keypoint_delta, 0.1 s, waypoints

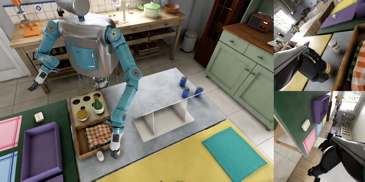R -741 757 763, -83 55 -10, 12 0 -99, 78, tips 15 0 125, 22 93 126, 4 94 126. L -109 862 340, 0 100 0, 7 0 100, 55, tips 15 -12 125, 21 -83 126, 4 -83 126. Base. Camera 928, 1 73 69, 100 -2 0

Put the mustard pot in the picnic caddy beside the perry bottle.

R500500500499500504500500495t500500500i500500500m500500500 L500500500501499496502499504t500500500i500500500m500500500 B500500500
